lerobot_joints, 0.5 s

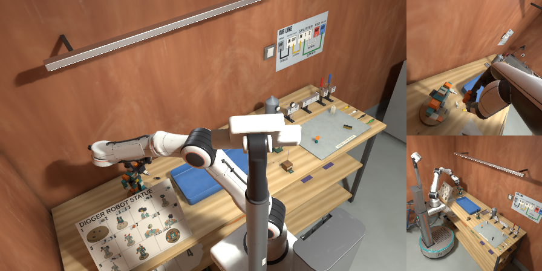R joints -35 29 82 -72 96 90, 654 223 285, 14 -4 -99, 34 -94 8, 17, tips 21 39 177, 22 91 178, 9 64 89, -14 61 79, -32 59 72. Torso joints 557. Base. Camera -351 433 1251, 66 -37 -65, -58 -81 -12
{"j1.pos": -35.4, "j2.pos": 28.9, "j3.pos": 81.5, "j4.pos": -71.6, "j5.pos": 95.7, "j6.pos": 90.5, "grip.pos": 12, "thumb_x.pos": 21.1, "thumb_y.pos": 39.3, "thumb_z.pos": 176.5, "index_x.pos": 21.9, "index_y.pos": 90.6, "index_z.pos": 178.4, "middle_x.pos": 9.4, "middle_y.pos": 63.6, "middle_z.pos": 89.5, "ring_x.pos": -13.8, "ring_y.pos": 61.3, "ring_z.pos": 79.3, "little_x.pos": -32.3, "little_y.pos": 59.3, "little_z.pos": 71.9, "t1.pos": 556.8, "forward.pos": 0.0, "left.pos": 0.0, "turn_left.pos": 0.0}

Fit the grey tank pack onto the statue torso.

{"j1.pos": -33.5, "j2.pos": 42.6, "j3.pos": 58.6, "j4.pos": -74.4, "j5.pos": 103.3, "j6.pos": 79.5, "grip.pos": 1, "thumb_x.pos": 22.9, "thumb_y.pos": 57.2, "thumb_z.pos": 171.7, "index_x.pos": 24.6, "index_y.pos": 73.0, "index_z.pos": 173.5, "middle_x.pos": 9.3, "middle_y.pos": 63.1, "middle_z.pos": 89.8, "ring_x.pos": -13.9, "ring_y.pos": 60.8, "ring_z.pos": 79.0, "little_x.pos": -31.2, "little_y.pos": 59.3, "little_z.pos": 71.9, "t1.pos": 556.7, "forward.pos": 0.0, "left.pos": -0.1, "turn_left.pos": 0.0}
